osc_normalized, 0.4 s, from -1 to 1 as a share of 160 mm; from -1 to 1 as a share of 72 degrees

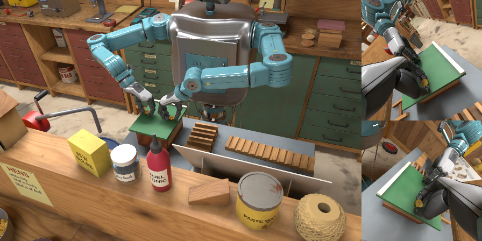R 436 -166 119, 1 0 -100, 17 99 0, 18, tips 14 30 124, 24 63 125, 7 63 124. L 438 -49 119, 1 2 -100, -10 100 1, 18, tips 16 -30 124, 24 -63 125, 7 -64 124. Base. Camera 1220 353 835, -69 -32 -64, -37 93 -6

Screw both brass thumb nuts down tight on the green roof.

[-0.007, 0.005, -0.002, 0.002, 0.006, -0.561, 0.93, 0.006, -0.002, 0.008, 0.000, 0.009, -0.004, 0.000, 0.000, 0.000, 0.003, -0.001, -0.003, 0.000, 0.002, -0.564, 0.93, 0.000, 0.000, 0.000, 0.000, 0.000, 0.000, 0.000, 0.000, 0.000, 0.000, 0.000, 0.000]
